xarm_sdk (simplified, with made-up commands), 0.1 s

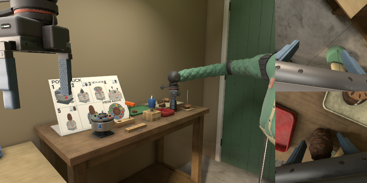R 594 -492 35, 0 0 -100, 7 -100 0, 80. L 705 565 295, 0 0 -100, 0 -100 0, 110. Base. Camera 447 827 350, 30 -94 -16, -95 -30 -1
right.set_servo_cartesian([594.3, -491.6, 34.7, -179.9, 0.1, 4.2])
right.set_gripper_position(618)
left.set_servo_cartesian([705.1, 565.2, 295.2, 179.9, 0.1, 0.0])
left.set_gripper_position(850)
base.move(0.0, 0.0, 0.0)

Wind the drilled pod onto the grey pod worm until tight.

right.set_servo_cartesian([594.2, -491.7, 34.1, -179.9, 0.0, 4.2])
right.set_gripper_position(309)
left.set_servo_cartesian([704.9, 565.1, 295.3, 180.0, 0.0, 0.0])
